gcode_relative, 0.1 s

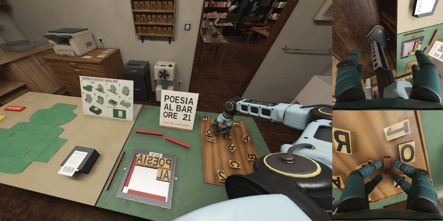R 369 -535 60, 0 0 -100, 87 49 0, 23, tips 19 -20 132, 19 20 131, -19 20 131, -19 -20 131. L 245 432 350, 0 -39 -92, 72 -64 27, 112, tips 19 66 131, 19 -66 131, -19 -66 131, -19 66 131. Base. Camera 126 -35 655, 65 -30 -70, -42 -91 0

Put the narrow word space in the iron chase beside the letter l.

T1 G91 G1 X-0.4 Y-0.5 Z-8.5 A0.0 B0.1 C-0.5 S23.9
